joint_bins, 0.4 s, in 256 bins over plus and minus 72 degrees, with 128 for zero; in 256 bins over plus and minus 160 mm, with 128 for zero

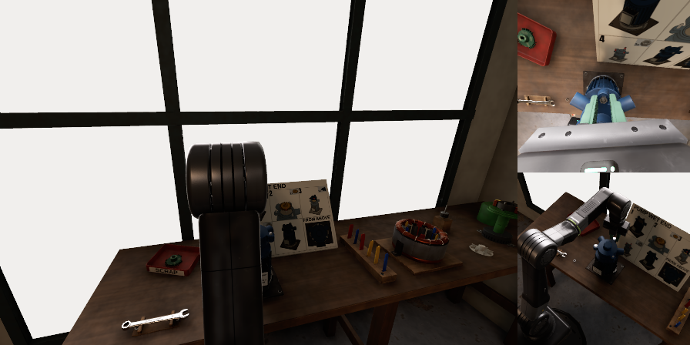R joints -3 26 64 0 91 -14, 565 -43 983, 0 0 -100, 28 -96 0, 21. Torso joints 264. Base. Camera -76 -9 1350, 95 -9 -30, -10 -100 0

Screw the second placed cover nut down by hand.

128 128 129 128 127 39 49 128 128 128 128
